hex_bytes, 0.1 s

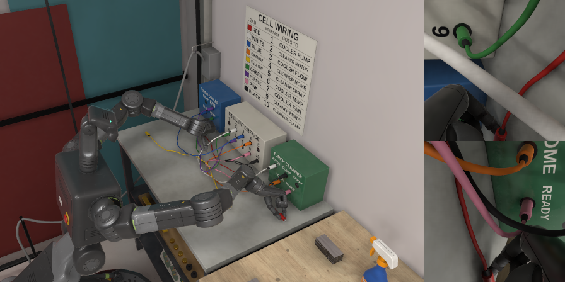R 272 1201 1162, 35 70 -62, 87 0 49, 1, tips 15 35 124, 16 58 126, 7 45 62, -10 41 56, -22 42 51. L -46 1201 1719, -35 71 61, -87 0 -50, 0, tips 14 -36 125, 16 -59 127, 6 -44 69, -10 -40 61, -21 -40 55. Base. Camera 1215, 0 59 81, 100 0 0

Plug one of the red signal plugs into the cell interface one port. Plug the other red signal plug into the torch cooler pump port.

7F17FE7EF800800800FFF8008008008008008008008008008058167F78008008008248057B6800800800FFF7F78288237F67D38248008007F48008008007FD7FE7ED800800800
